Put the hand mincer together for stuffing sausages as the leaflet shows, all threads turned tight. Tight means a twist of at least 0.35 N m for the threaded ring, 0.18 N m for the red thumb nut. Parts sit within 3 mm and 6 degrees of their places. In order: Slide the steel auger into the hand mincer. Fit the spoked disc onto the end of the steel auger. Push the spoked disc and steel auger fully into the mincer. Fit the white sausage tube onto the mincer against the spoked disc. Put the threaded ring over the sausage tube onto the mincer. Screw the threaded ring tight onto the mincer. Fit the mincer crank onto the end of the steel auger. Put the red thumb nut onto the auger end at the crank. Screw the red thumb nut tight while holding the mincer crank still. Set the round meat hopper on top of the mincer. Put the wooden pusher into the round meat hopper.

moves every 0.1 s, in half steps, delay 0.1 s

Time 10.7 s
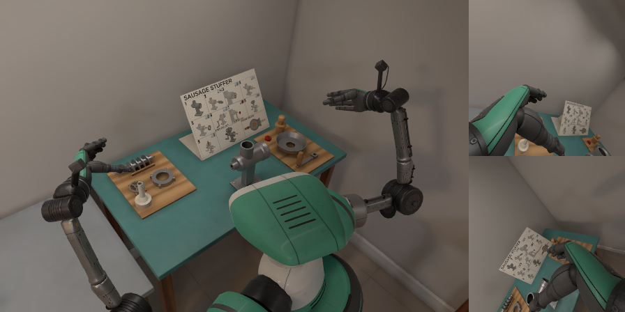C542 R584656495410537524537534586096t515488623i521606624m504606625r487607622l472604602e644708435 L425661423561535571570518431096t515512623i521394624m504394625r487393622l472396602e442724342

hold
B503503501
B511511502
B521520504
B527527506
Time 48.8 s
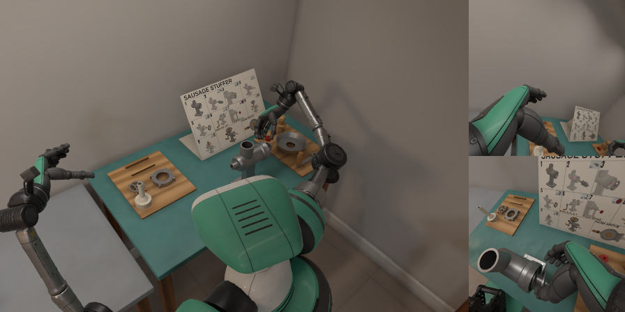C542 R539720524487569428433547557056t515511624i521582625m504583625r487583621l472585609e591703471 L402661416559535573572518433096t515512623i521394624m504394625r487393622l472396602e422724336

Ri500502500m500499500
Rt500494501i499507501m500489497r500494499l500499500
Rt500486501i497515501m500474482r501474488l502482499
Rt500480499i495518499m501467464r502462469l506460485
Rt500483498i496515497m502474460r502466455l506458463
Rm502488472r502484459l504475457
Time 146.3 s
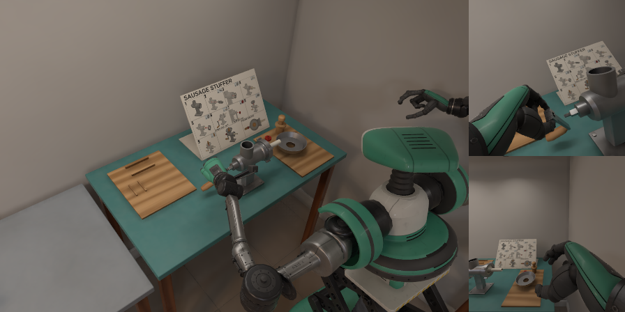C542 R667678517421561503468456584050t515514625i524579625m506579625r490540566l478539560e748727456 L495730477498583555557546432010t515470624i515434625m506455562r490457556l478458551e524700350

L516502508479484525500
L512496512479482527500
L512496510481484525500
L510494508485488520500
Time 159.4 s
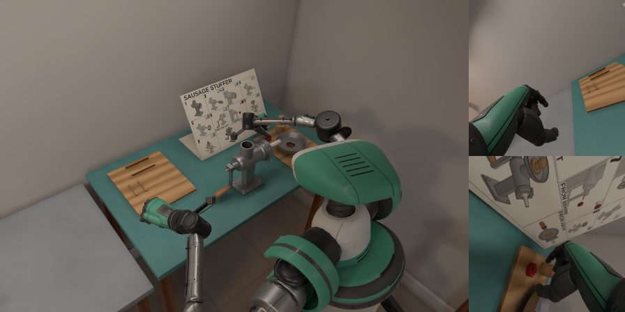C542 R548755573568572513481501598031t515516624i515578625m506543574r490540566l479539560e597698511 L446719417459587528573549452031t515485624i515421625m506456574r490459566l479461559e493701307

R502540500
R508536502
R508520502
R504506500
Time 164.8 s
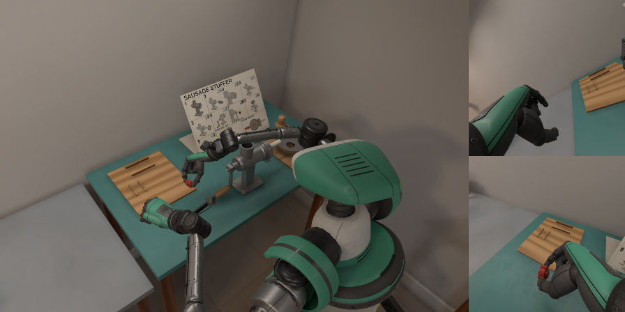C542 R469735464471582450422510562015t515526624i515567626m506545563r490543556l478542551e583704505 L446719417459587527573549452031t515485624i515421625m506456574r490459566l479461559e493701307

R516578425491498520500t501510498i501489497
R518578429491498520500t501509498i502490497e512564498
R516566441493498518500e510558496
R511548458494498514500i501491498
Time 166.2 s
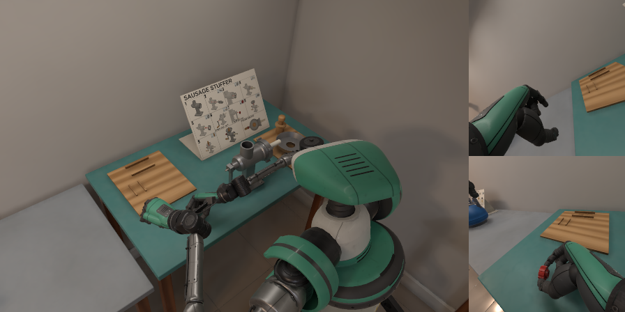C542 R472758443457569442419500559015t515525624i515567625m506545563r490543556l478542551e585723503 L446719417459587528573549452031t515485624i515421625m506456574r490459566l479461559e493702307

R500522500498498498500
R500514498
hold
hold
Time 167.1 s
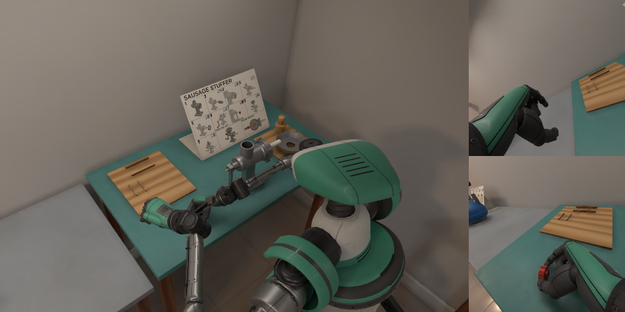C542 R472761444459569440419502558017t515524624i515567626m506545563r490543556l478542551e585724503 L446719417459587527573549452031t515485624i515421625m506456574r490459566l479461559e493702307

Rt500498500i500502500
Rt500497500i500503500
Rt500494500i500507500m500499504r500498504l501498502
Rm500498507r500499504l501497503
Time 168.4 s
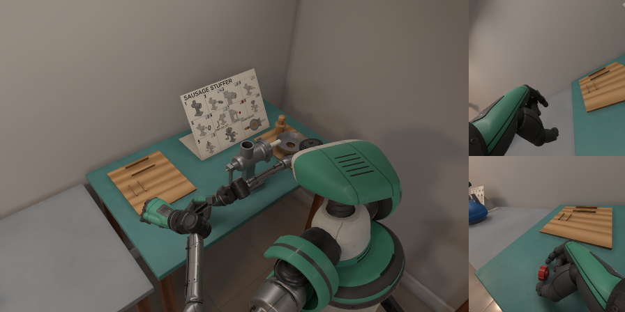C542 R472761443459569440419502558028t514517624i515576626m506543574r490541566l479539559e585724503 L446719417459587527573549452031t515485624i515421625m506456574r490459566l479461559e493702307

R500470498
R502456494506496504500e496470506
R508450486516490510500
R509458478524484513500
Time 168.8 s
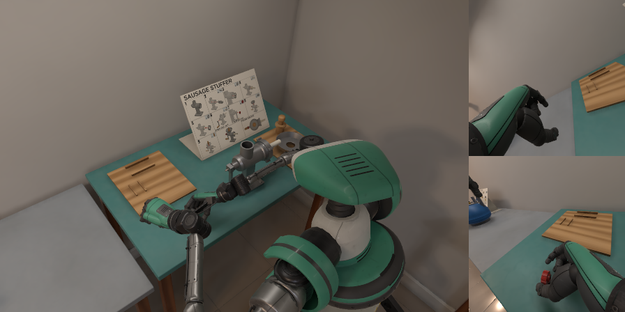C542 R473753442459571443416496555028t514517624i515576626m506543574r490541566l479539559e585719504 L446719417459587528573549452031t515485624i515421625m506456574r490459566l479461559e493701307

R511474476526482515500
R511486476526480515500
R513490478528480515500
R515490478529482517500
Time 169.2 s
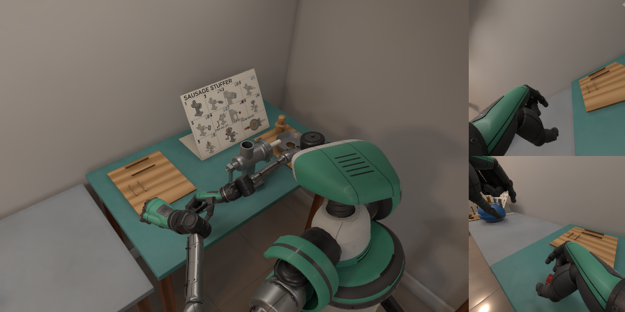C542 R475750438458576451412478541028t514517624i515576626m506543574r490541566l479539559e585717505 L446719417459587527573549452031t515485624i515421625m506456574r490459566l479461559e493702307

R515492482527482517500e504492504
R520496485527482517500e510492508
R526498493527484519500
R534500505527484521500
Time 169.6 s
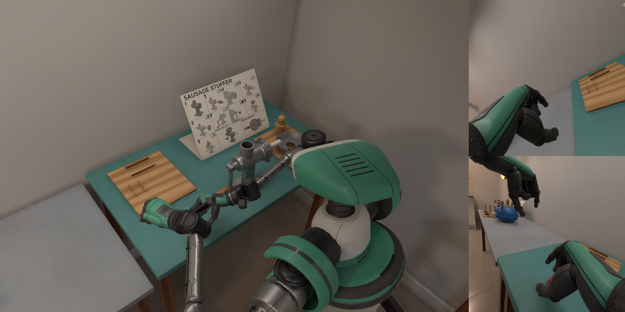C542 R480748435452580463412457521028t514517624i515576626m506543574r490541566l479539559e587716506 L446719417459587528573549452031t515485624i515421625m506456574r490459566l479461559e493702307

R545506519525484521500
R555512536523488523500
R566518554521490525500e603534521
R568520562519498525500e610536513
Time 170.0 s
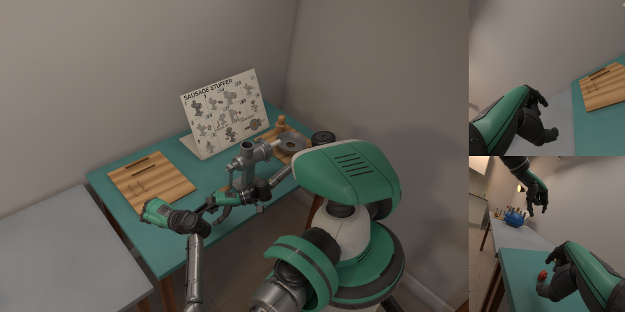C542 R491750443441576472421439503028t514517624i515576626m506543574r490541566l479539559e604721511 L446719417459587528573549452031t515485624i515421625m506456574r490459566l479461559e493702307

R562518562519512521500
R548514555516524515500
R531508543514532510500
R519502531512536506500 L506494506502502496500
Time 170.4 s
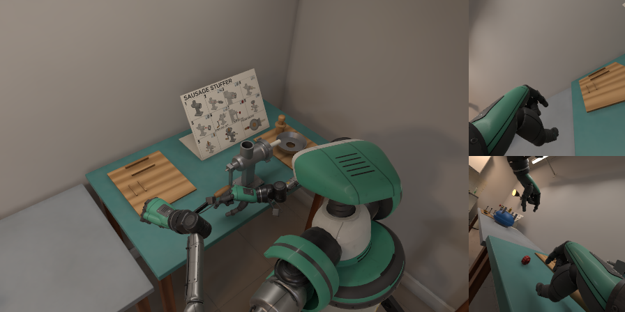C542 R501753456429570492430429507028t514517624i515576626m506543574r490541566l479539559e620728510 L446719417459587528573549452031t515485624i515421625m506456574r490459566l479461559e493701307

R513498524510536504500e490520494 L517486517504504486500
R509498520508536504500e476520493 L527490527507506478500
R505498518508538502500 L535506537509508472500
R500496514508538500500 L539524541511508468500
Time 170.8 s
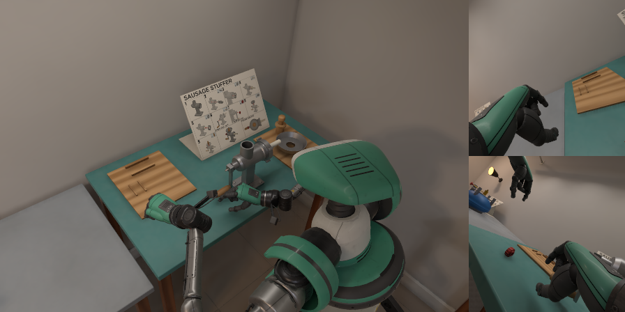C542 R503753462428568516435427521028t514517624i515576626m506543574r490541566l479539559e616733508 L452719423474591533578540451031t515485624i515421625m506456574r490459566l479461559e490702311

R500494512508536500500 L539542539511508466500
R498494512508536502500 L537554537513508466500
R498496512508538502500e443528474 L535562537513508466500
R498496512508538500500 L531568535511510466500
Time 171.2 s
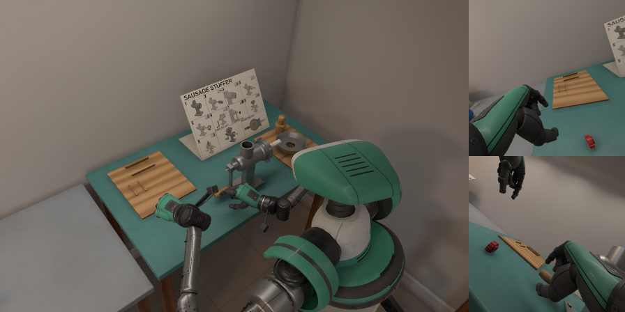C542 R503751465435566538443425534028t514517624i515576626m506543574r490541566l479539559e606740504 L461730432500591542583524450031t515485624i515421625m506456574r490459566l479461559e488704314

R498494514508538500500 L527570531511510468500
R498496514506538500500 L525574525513508468500
R498494512508536500500 L521576521513508466500
R496494512508532502500e461526463 L515570518511508470500
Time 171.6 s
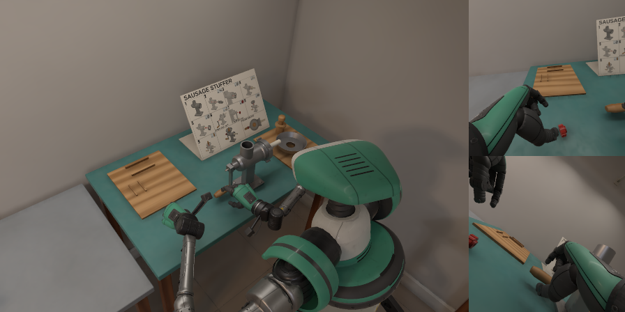C542 R504750469449564558454423544028t514517624i515576626m506543574r490541566l479539559e595745497 L467746438525583549583507445031t515485624i515421625m506456574r490459566l479461559e486707316

R496496510506526502500e477532463 L510558514507506478500
R500498506504518500500e489526470 L508538508506504486500
hold
R502498502500502500500 L502502500
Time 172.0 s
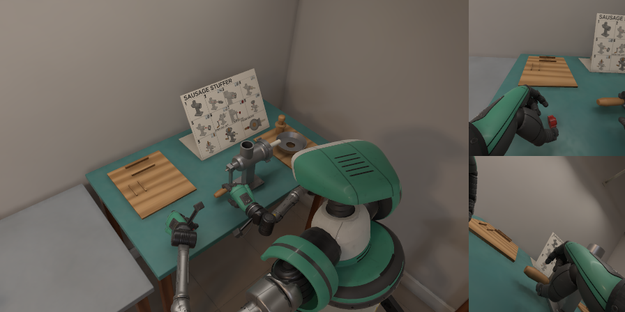C542 R504750471457562566461422548028t514517624i515576626m506543574r490541566l479539559e592750491 L469755440537577552582500443031t515485624i515421625m506456574r490459566l479461559e485709317

R500500500 L500500500
hold
L500508500
L504524504
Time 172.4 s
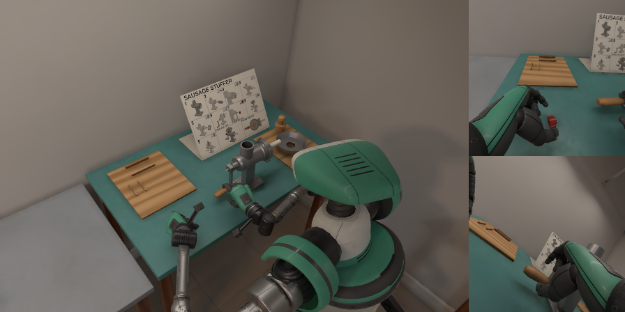C542 R503750471457562566461422548028t514517624i515576626m506543574r490541566l479539559e592750491 L469755440536577552582500443031t515485624i515421625m506456574r490459566l479461559e485709317

L506536508
L508540510500500498500
L506530510
L502514504
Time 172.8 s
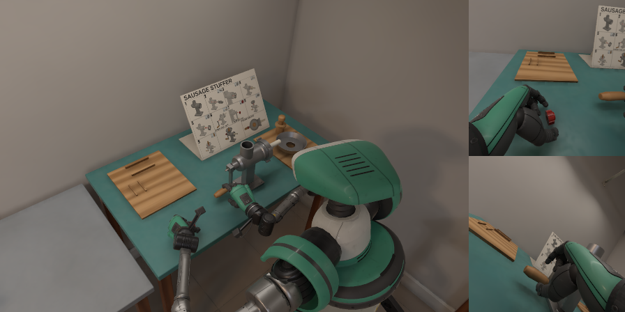C542 R503750471457562566461422548028t514517624i515576626m506543574r490541566l479539559e592750491 L470763442537577552582499443031t515485624i515421625m506456574r490459566l479461559e484712320

hold
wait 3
Lt500497500i500502500
Lt500495500i500505500
Lt500495500
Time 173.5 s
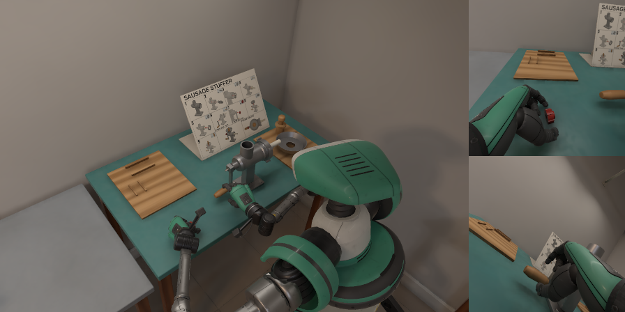C542 R503750471457562566461422548028t514517624i515576626m506543574r490541566l479539559e592750491 L471764442537577552582499443029t515483625i515422625m506456574r490459566l479461559e484712320

Lt500496500i500504500
Lt500496500i500504500
Lt500496500i500504500
Lt500496500i500504500
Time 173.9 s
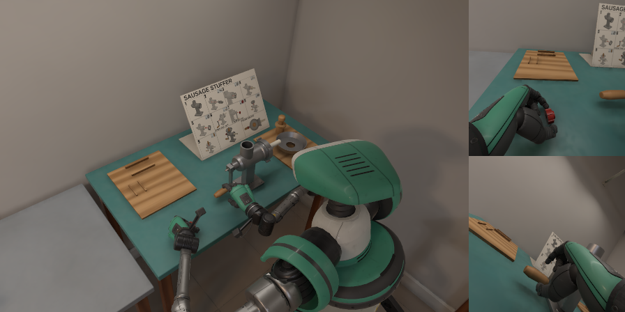C542 R503750471457562566461422548028t514517624i515576626m506543574r490541566l479539559e592750491 L470764442537577552582499443021t515478625i515428625m506456574r490459566l479461559e484712320

Lt500495500i500504500
Lt500495500i500504500
Lt499500500i499500500
Lt500493498i500508498m500500499r500500499
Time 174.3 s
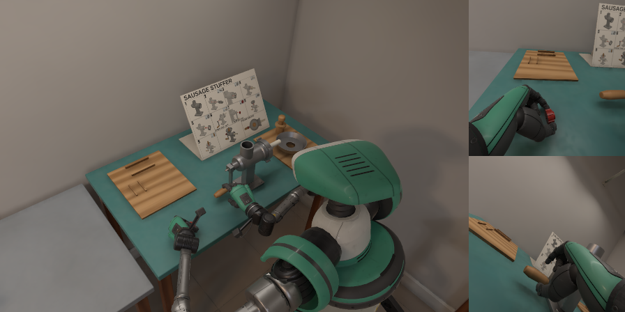C542 R503750471457562566461422548028t514517624i515576626m506543574r490541566l479539559e592750491 L470764442537577552582499443016t515474625i515431626m506456574r490459566l479461559e484712320

Lt501485496i502516496m500500497r500500497l500500497
Lt502479493i503521493
Li503520494m500500497r500500497
Lt502479494i503521494m500500497r500500497l501499498
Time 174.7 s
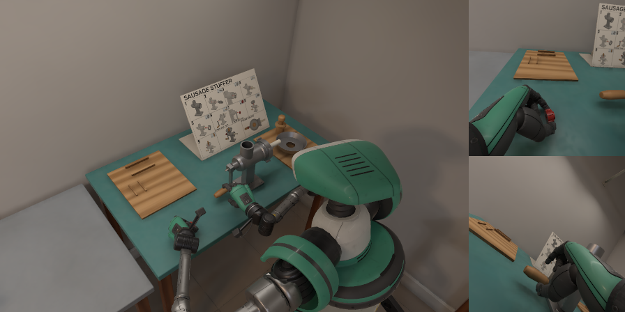C542 R503750471457562566461422548028t514517624i515576626m506543574r490541566l479539559e592750491 L470764442537577552582499443013t515473624i515433625m507456571r490459563l479461557e484712320

Lm500500497l501499498
Lm500500497r500500497l501499498
R498500502 L502496500m500500497l500500498
R492510512e512512496 L502478500m500500497r500499497l500500498
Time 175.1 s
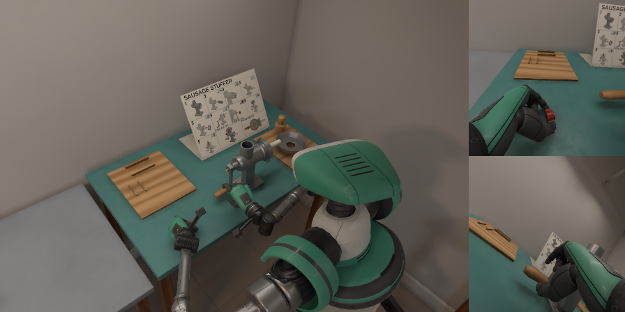C542 R503750471457562566461422548028t514517624i515576626m506543574r490541566l479539559e592750491 L471763442537577552582499443013t515473624i515433625m507456567r490459559l479459554e484712320

R487520524500500502500e522522493 L500454502498500500500
R485524530500500504500 L504430506496502498500m500500497r500499498l500499498
R483524531 L508412512496506496500
R483524531500500502500 L511402520496508494500
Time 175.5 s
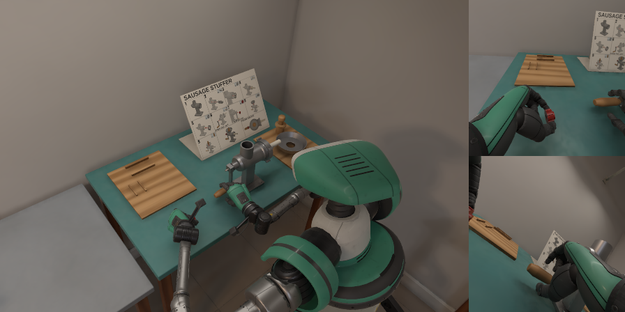C542 R500755477457561566462421548028t514517624i515576626m506543574r490541566l479539559e595753490 L471749443539578550581497441013t515473624i515433625m507456564r490458557l478459552e483710320

R485522526500500502500 L515400528494510492500m500499499r500499499e477482539
R490514516 L525404539492514490500
R498504506 L534416553490516490500
L546444571490516490500
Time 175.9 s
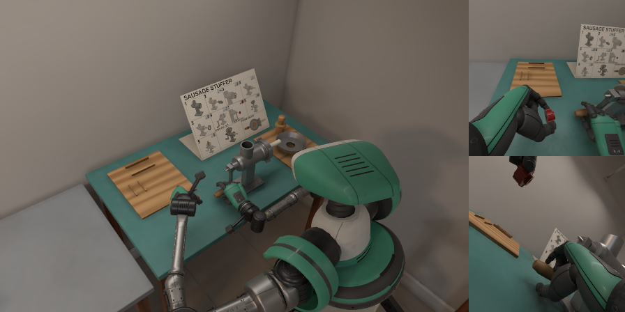C542 R497758481456561566463421548028t514517624i515576626m506543574r490541566l479539559e596753490 L477729452548577541575488434014t515473624i515433625m507455563r490458556l478459551e477707332

L555470584490516488500
L559494590490514488500
L557510588492514490500
L546520571494510492500
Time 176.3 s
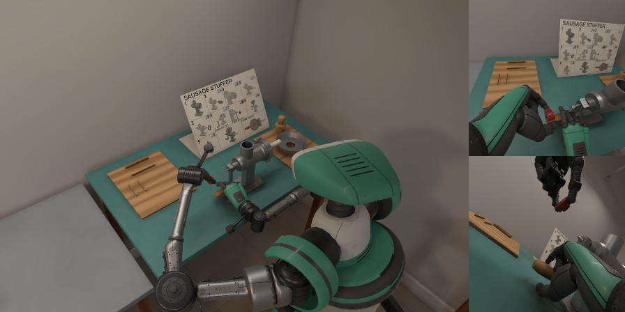C542 R498758481456561566463421548028t514517624i515576626m506543574r490541566l479539559e596753490 L489726470559575529565477428014t515473624i515433625m507455563r490458556l478459551e472707356

L534524549496506494500
L517518525498504496500
hold
Lt501479494i504521493r499499500
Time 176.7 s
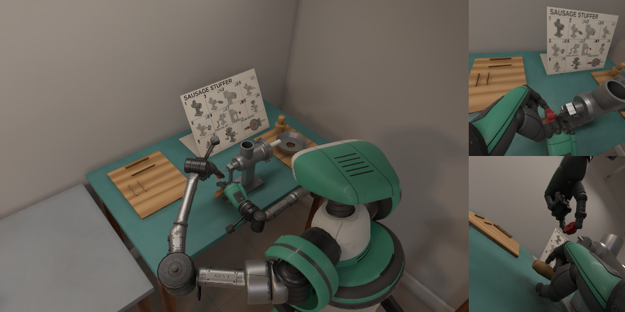C542 R498758481456561566463421548028t514517624i515576626m506543574r490541566l479539559e596753490 L494730477563574524561473426014t515473624i515433625m507455563r490458556l478459551e472709364

hold
hold
hold
hold
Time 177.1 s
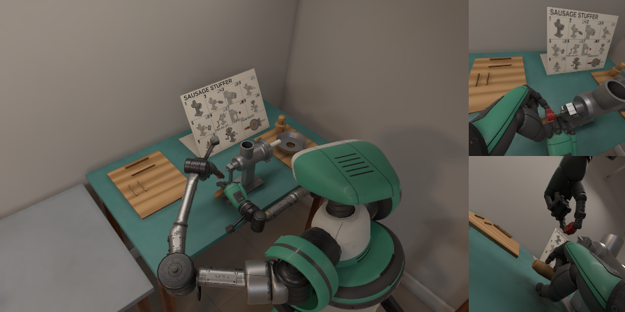C542 R498758481456561566463421548028t514517624i515576626m506543574r490541566l479539559e596753490 L494730477562574525561473426014t514473624i516433625m507455563r490457556l478459551e472709364

hold
hold
L506498506500496502500e500490504
L512498512500494504500
L518498515498494504500
